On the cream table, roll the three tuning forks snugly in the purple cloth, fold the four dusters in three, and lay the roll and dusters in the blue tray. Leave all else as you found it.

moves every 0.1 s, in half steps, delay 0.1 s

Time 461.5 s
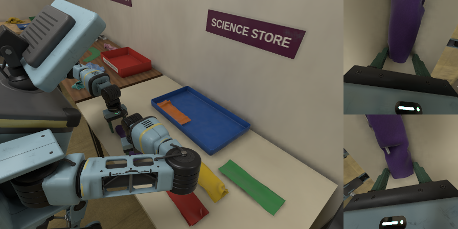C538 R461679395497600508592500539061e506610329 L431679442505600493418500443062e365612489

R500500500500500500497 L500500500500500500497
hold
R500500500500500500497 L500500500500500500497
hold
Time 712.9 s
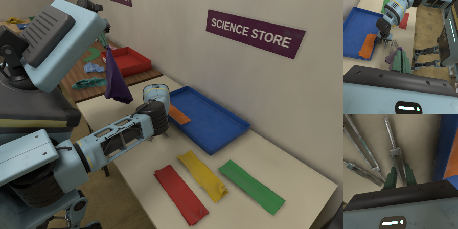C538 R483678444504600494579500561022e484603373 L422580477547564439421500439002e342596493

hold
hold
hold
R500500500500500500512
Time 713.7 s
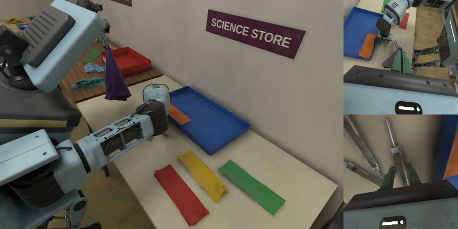C538 R483678445505600494579500561034e483603374 L422580477547564439421500439002e342596493

hold
hold
hold
hold
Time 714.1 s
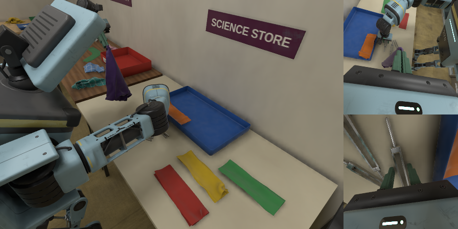C538 R483678444505600494579500561034e483603374 L422580477547564439421500439002e342596493

hold
hold
hold
hold
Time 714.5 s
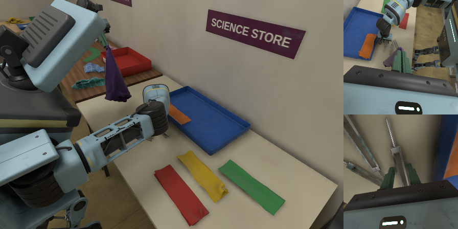C538 R483678444505600494579500561034e484603374 L422580477547564439421500439002e342596493

hold
R500480500
R500460500
R500448500
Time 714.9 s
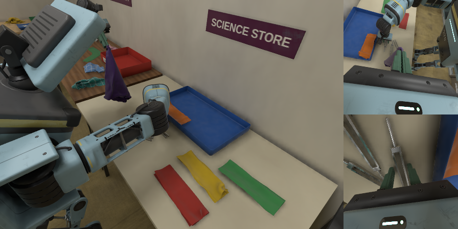C538 R483673445505600495579500561034e484600373 L422580477547564439421500439002e342596493

R497448497501500502500
R487448494506502504500
R479452489512504508503e528468466
R468452484520508514500e539468446
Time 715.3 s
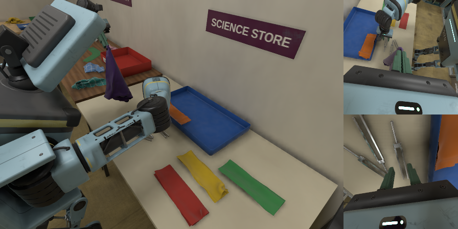C538 R481664444503600498580499561034e488594369 L422580477547564439421500439002e342596493

R458454480524510519500e545476433
R453456477528510522500e546486429
R452462476528510522503e542496430
R458468480525508520500e533498440
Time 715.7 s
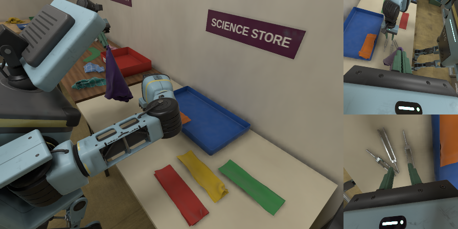C538 R473654439490598517584499555040e497590354 L422580477547564439421500439002e342596493

R464478484521506516500
R479488491512504508500
hold
R499500503501500502500
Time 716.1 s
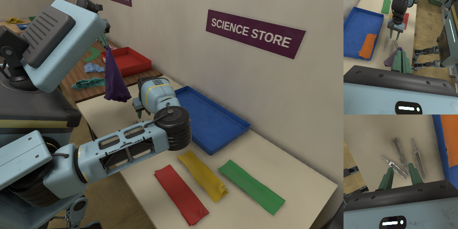C538 R467650436483594529586500551040e500590348 L422580477547564439421500439002e342596493

hold
R500500500
hold
hold
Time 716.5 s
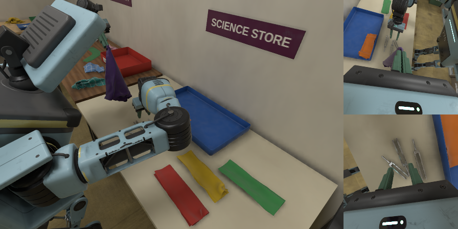C538 R467650437482594529586500551040e500591348 L422580477547564439421500439002e342596493

hold
hold
hold
hold
R499496492506500504500 L503496490
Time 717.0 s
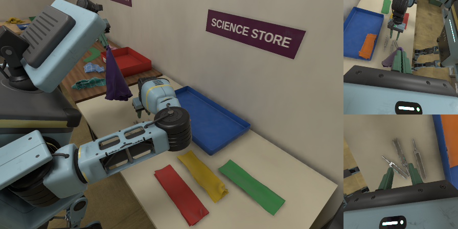C538 R467650437482594529586500551040e500591348 L422580477547564439421500439002e342596493

R498492484512498508500 L507490480
R498488477517498511500 L511484472
R497486475520498512500 L512484470
R496486474520498514500 L512484470
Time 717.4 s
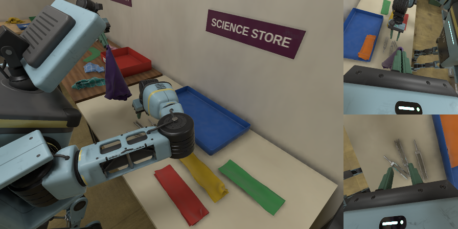C538 R466648433477590538585500552040e504593338 L423578473547564439421500439002e344595493

R494484474520498514500 L514484469
R494484474523498515500 L514484469
R495484476525498514500 L514486469
R494486479523496515500 L511488472
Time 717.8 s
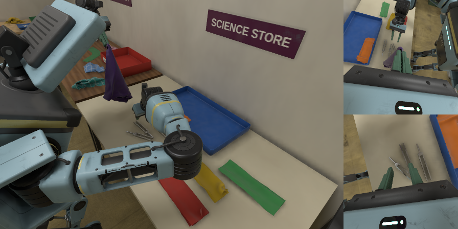C538 R465645427468579551585500553040e507599325 L426574466547564439421500439002e347593492

R493486481521496516500e504522449 L510490475
R494486483521498516500 L509492479500498500500
R494486485523498515500 L510494481
R492488486523496515500 L510496481500498500500
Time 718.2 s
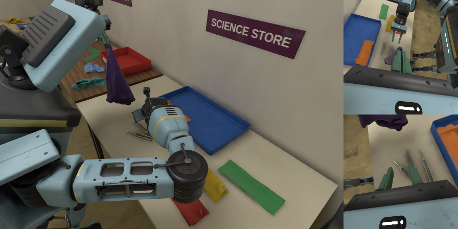C538 R464642423459566563584500555040e508604314 L429572461547564440421500438002e349592492

R492486486524496517500 L510494481500498500500
R491486488524498517500 L508494482500498500500
R493486488524498517500 L506494483500498500500
R491486488524498517500 L507496484500496500500e500492500
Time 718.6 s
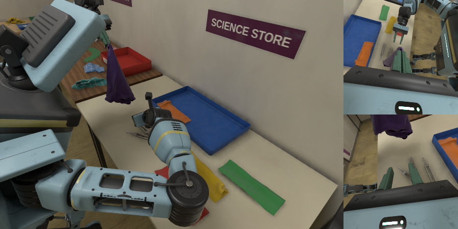C538 R462639421451549572582500557040e507612306 L431571457548564440422500437002e351591492

R494488490521498516500 L508496486e500492500
R495490491520498514500 L506498489500498500500e500494500
R497492493518498513500 L505498490500498500500
R496494495514498509500 L503498492500496500500
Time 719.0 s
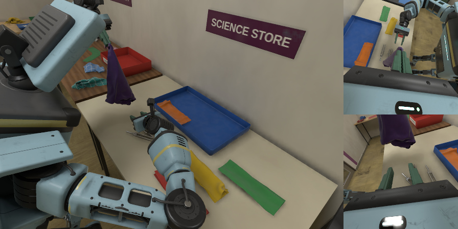C538 R461636418445532577581500558040e504620300 L432570454549565441423500436002e351589492

R497494497511498506500 L504498494
R497496499506500504500
hold
hold
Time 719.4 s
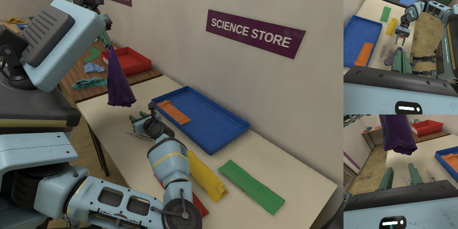C538 R460635418443524579581500559040e503624299 L433570453550565442424500435002e351589492

hold
hold
hold
hold
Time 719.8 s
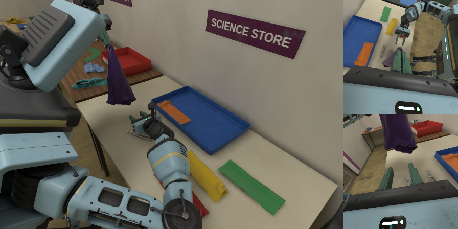C538 R460635418443524579581500559040e503624299 L433570453550565442424500435002e351589492

hold
hold
hold
hold
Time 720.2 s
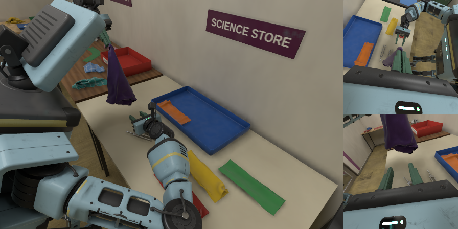C538 R460635418443524579581500559040e503624299 L433570453550565442424500435002e351589492

hold
hold
hold
hold
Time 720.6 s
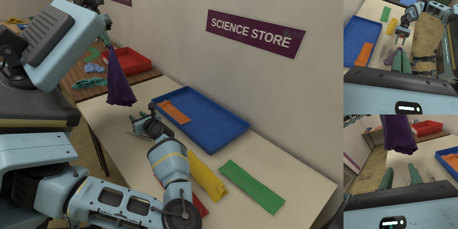C538 R460635418443524579581500559040e503624299 L433570453550565442424500435002e351589492

hold
hold
hold
hold
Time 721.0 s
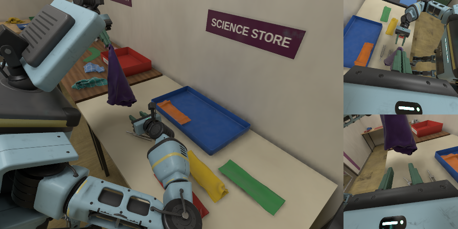C538 R460635418443524579581500559040e503624299 L433570453550565442424500435002e351589492

hold
hold
hold
hold
